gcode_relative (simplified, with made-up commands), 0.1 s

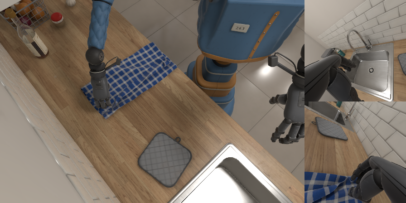R 409 -607 60, 4 1 -100, 99 12 4, 18, tips 16 30 124, 25 64 125, 6 64 125, -14 64 121. L 563 -27 365, 1 0 -100, -100 0 -1, 96, tips 17 13 122, 29 -105 124, 6 -107 125, -18 -107 121. Camera 784 -379 990, -38 -2 -92, -6 100 0

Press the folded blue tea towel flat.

T1 G91 G1 X-2.4 Y-0.2 Z0.7 A0.1 B-0.4 C4.0 S17.9
